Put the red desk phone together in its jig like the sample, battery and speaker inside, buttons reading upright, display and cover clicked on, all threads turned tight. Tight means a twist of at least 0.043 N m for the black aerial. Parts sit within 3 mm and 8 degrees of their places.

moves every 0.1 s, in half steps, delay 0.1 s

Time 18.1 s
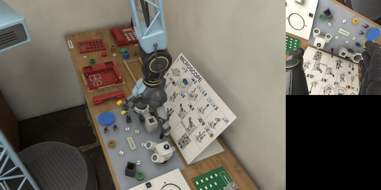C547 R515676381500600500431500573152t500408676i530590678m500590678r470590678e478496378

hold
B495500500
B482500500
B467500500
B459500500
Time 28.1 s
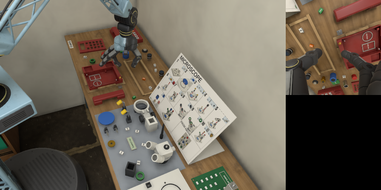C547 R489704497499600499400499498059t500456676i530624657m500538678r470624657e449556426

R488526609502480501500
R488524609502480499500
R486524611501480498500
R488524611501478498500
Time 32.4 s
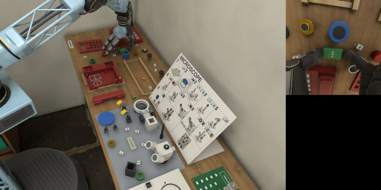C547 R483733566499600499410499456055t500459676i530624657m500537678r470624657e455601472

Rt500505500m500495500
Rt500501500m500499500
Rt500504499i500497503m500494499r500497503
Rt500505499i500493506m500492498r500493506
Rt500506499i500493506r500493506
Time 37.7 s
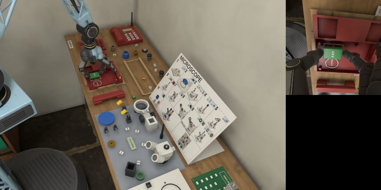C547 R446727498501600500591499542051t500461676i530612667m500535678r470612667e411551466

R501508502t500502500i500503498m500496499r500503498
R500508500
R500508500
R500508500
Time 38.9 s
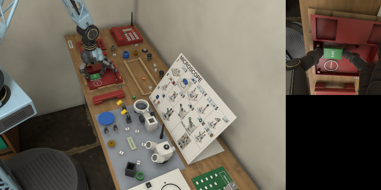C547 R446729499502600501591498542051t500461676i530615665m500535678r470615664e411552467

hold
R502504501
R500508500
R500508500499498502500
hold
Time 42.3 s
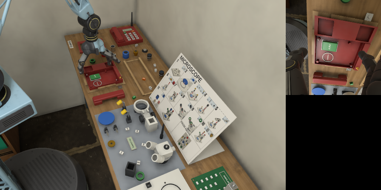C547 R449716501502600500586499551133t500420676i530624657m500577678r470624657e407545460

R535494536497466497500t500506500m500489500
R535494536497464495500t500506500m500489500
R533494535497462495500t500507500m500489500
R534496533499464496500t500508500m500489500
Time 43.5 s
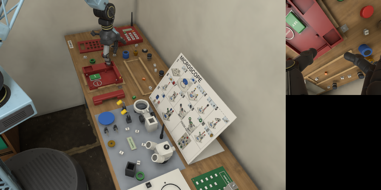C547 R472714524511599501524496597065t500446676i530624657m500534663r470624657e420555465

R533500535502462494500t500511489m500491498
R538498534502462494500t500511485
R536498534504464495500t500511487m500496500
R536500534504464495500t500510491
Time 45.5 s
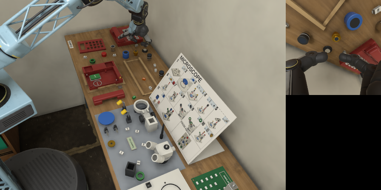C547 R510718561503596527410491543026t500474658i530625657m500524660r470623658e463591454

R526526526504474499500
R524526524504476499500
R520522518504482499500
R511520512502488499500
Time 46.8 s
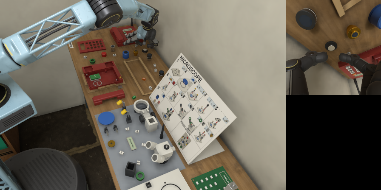C547 R517727567496595531403490520026t500474658i530625657m500524660r470623658e470609455

R501512502
R501512502
R502510501
R501510502
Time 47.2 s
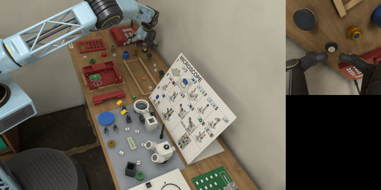C547 R517730568496595531403490520026t500474658i530625657m500524660r470623659e470611456

R501510502
R501510502
R502512501
R502512501
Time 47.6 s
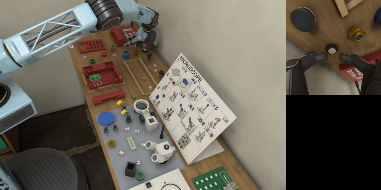C547 R518732568496595531403490520026t500474658i530625657m500524660r470623658e470613457

R500512500
R500510500
R500510500
R500512500
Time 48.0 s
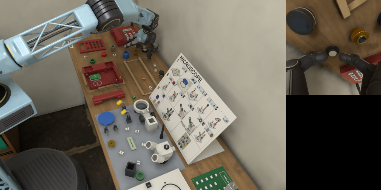C547 R518734568496595531403490520026t500474658i530625657m500524660r470623659e471614457

hold
hold
hold
hold
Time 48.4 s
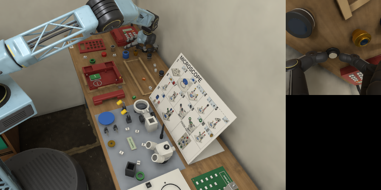C547 R518736568496595531403490520026t500474658i530625657m500524660r470623658e471615457

R500502500t500501500
R501502502t500504500m500496500
R501502502t500505500
Rm500496500
Rt500503500m500496500
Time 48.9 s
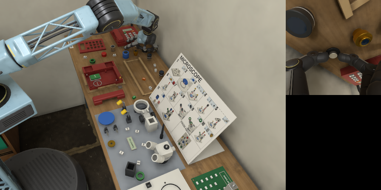C547 R518736569496595531403490520019t500478657i530625657m500520660r470623659e471616458

Rt500503500m500496500
Rm500496500
Rt500503500m500496500
R498496499t500499499i500499501m500498499r500501499
R497474497500498500500t500500499i500494505m500497498r500498501
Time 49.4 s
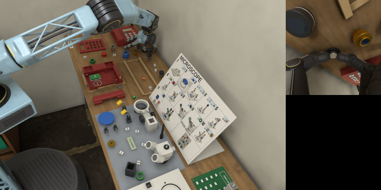C547 R518736569496595531403490520014t500480658i530625657m500518660r470623659e471615458

R492450491t500502499i500493506m500496498r500496503
R475436465500494500500i500493506m500497499r500497503
R452442438500488500500i500493505r500499500
R437458419500482500500r500501499
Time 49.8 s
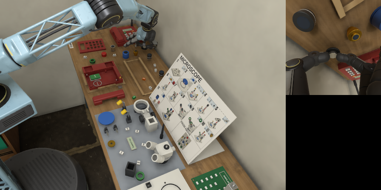C547 R514726564496595531402490517014t500480658i530618663m500517660r470616664e470602450

R431474410500480500500t500502499i500496503
R427486409499482502500i500496502r500495503
R427486407498482501500
R427488407498480501500
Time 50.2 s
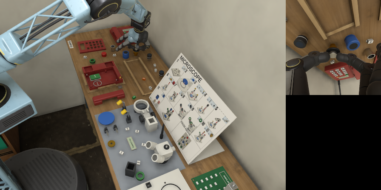C547 R500721546493595530400491504014t500480658i530612667m500517660r470614665e469586435

R429492410499480502500r500498502
R429498408499480504500
R427502407497482503500
R427504407498482501500
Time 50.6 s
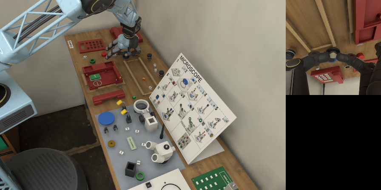C547 R485719527488595529401491490014t500480658i530610667m500517660r470611668e467576422

R427504407499480502500
R427502407499480502500i500500501r500501499
R429502408499480502500
R429502410498482501500
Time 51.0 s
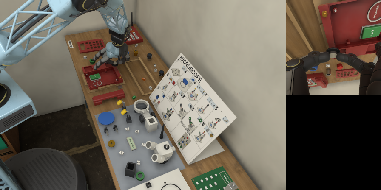C547 R470720508485595527403491477014t500480658i530611667m500517660r470611668e464568409

R429506410498482501500r500499500
R436512420499482502500
R445520432499484502500
R464530452499490502500
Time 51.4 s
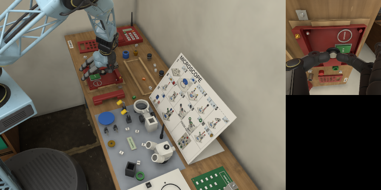C547 R455721490482595525407491465014t500480658i530610668m500517660r470610668e462564401

R479534473
R491524489498498501500
hold
hold
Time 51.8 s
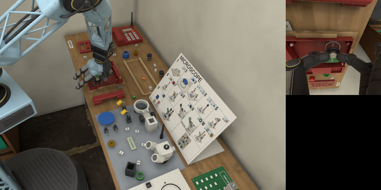C547 R451727485480595524408490462014t500480658i530610668m500517660r470610668e463566402

hold
Rm500496498
R499504502i500498501r500498501
R498510501r500497502
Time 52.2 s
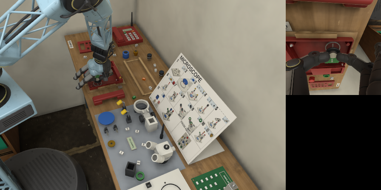C547 R451727485480595523408490462014t500480658i530610668m500517660r470610668e463566402

R498512501i500497502r500497502
R498512499i500497501r500497502
R500510500
R500510500
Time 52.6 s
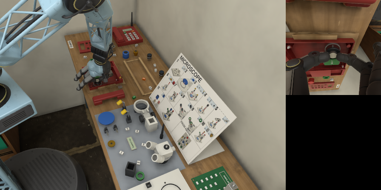C547 R451730485480595523408490462014t500480658i530606670m500517660r470606670e464567404

R500510500
R498510499
R500508500
R500508500
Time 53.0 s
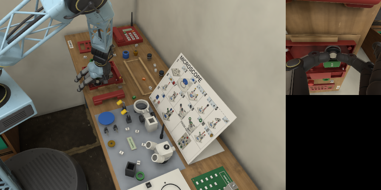C547 R451732485480595523408490462014t500480658i530605670m500517660r470606670e465568406

R500508500
R500508500
hold
R500500500
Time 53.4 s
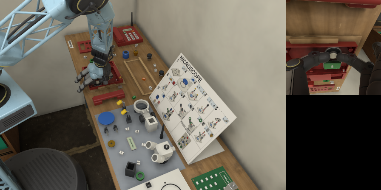C547 R451733485480595523408490462014t500480658i530606670m500517660r470606670e465569406

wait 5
Ri500500501
Rt500501500i500500501m500498500
Rt500499500i500499500m500501500
Ri500499500
Rt500498500m500502500
Rt500498500
Rt500498500i500502499m500502500r500501499
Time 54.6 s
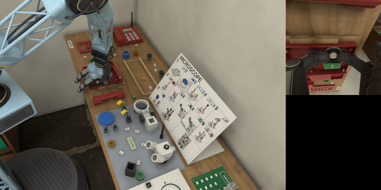C547 R451733485480595523408490462018t500478658i530605671m500519660r470606670e465569407

Rt500498500
R500496500t500498500
R501474498500502500500m500501500
R505448491500506500500t500500501i500507496r500507496
R522436467497522497500i500512492r500512492
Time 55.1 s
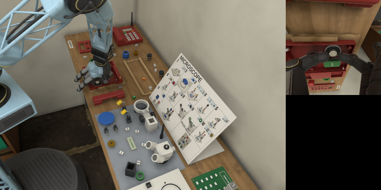C547 R451727485481595524407490463021t500477658i530608669m500520660r470608669e463565403

R542438442493542496500t500501500i500513491r500514491
R553442426491554495500i500511492r500510492
R559446420491560495500i500507494r500507495
R562448418491562495500i500504496
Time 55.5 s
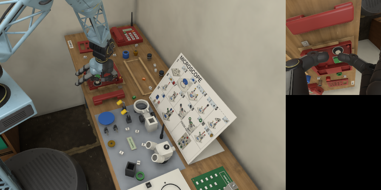C547 R462715470492597523400493499020t500477658i530623658m500521660r470622659e448550395

R564448419488562497500
R562452418488560498500i500505496r500501499
R564456419487560500500i500505496
R566460418487562500500
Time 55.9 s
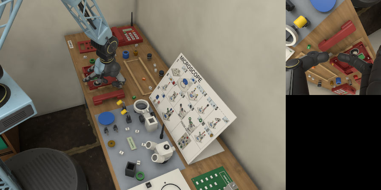C547 R476705453502599516410495543020t500477658i530622660m500521660r470624657e434539392

R569464414485564502500i500503497
R567466414486566504500
R569468414486566504500
R569468414488564505500
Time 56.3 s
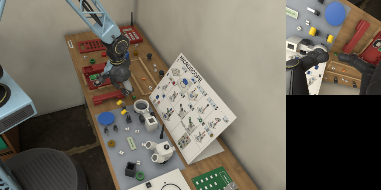C547 R490697434505600506440498580020t500477658i530624657m500521660r470625657e428535392

R569468414488564507500
R570468412489564509500
R569468414491564510500
R572468413493564510500
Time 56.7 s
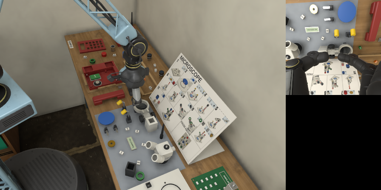C547 R505691416499600498483502599020t500477658i530625657m500521660r470625657e429536392

R572468413493566510500
R572470413495566511500
R570468412497564511500
R571468410498564512500
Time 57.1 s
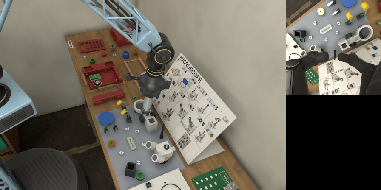C547 R519684397489599497530506595020t500477658i530625657m500521660r470625657e437541388

R571468410500564513500
R571468410502564513500
R571470408503564511500
R571472409505564512500
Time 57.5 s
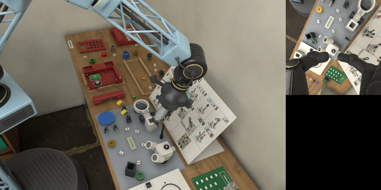C547 R534677378480598506570510571020t500477658i530625657m500521660r470625657e447550381

R571478408505566510500
R569496408507566511500
R567518409508564509500
R561548420508556507500
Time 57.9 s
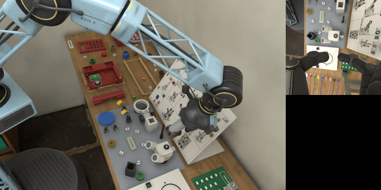C547 R548675359479596520594514531020t500477658i530625657m500521660r470625657e458564371

R551570434507546504500
R530592461504528501500
R511610484502512499500
R500618500
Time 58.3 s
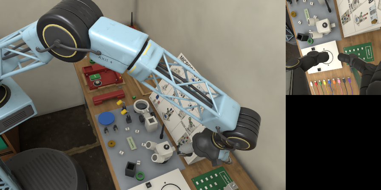C547 R555693350482594529598516510020t500477658i530625657m500521660r470625657e467578363

R499618502
R500610500
R499598502
R500578500
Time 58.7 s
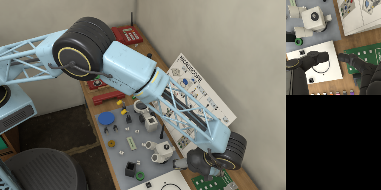C547 R555716350482594529598516510020t500477658i530625657m500521660r470625657e473590361

R499556502
R500530500
hold
hold
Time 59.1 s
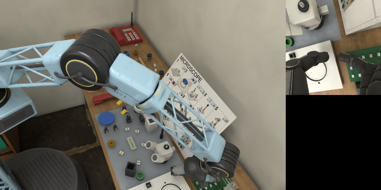C547 R555724350483594529598515510020t500477658i530625657m500521660r470625657e475594360

hold
hold
R500504500
R500508500
R502510499
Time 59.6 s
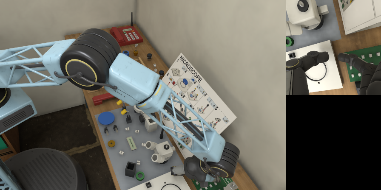C547 R555725350483594529598515510020t500477658i530625657m500521660r470625657e475594360

R502510499
R501512498
R501512498
R501512498
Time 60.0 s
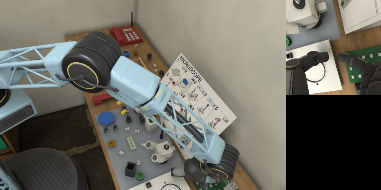C547 R556727349483594529598515510020t500477658i530625657m500521660r470625657e476596360

R500512500
R499512502
R499510502
R500510500
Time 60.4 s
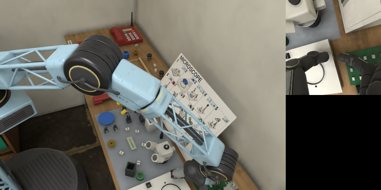C547 R556730349483594529598515510020t500477658i530625657m500521660r470625657e477598360

R500510500
R500498500
hold
Rr500498502
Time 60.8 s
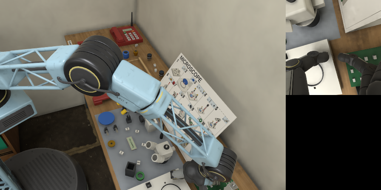C547 R556730349484594528599514510020t500477658i530625657m500521660r470626656e476598360

Rr500499501
hold
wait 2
R500502500
R499504502
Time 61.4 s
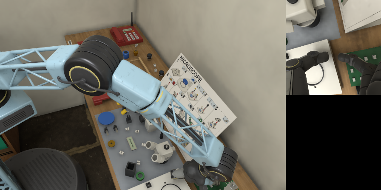C547 R556730349483594528598515510020t500477658i530625657m500521660r470625656e477598360

R500506508r500499501
R502506515
R506504523
R508502523r500497503
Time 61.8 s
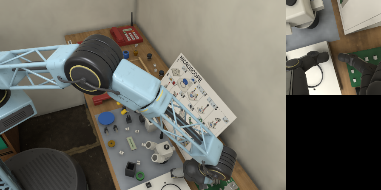C547 R556731352484595528599514510020t500477658i530625657m500521660r470627655e477598361

R512502522
R517502520
R520504518r500499501
R523504515
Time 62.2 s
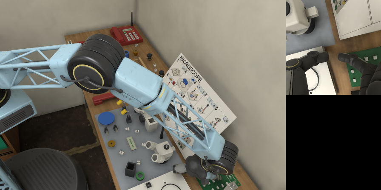C547 R560731355484595528599514510020t500477658i530625657m500521660r470626656e478600363

R524504511
R523504507
R518504503r500499501
R512504502
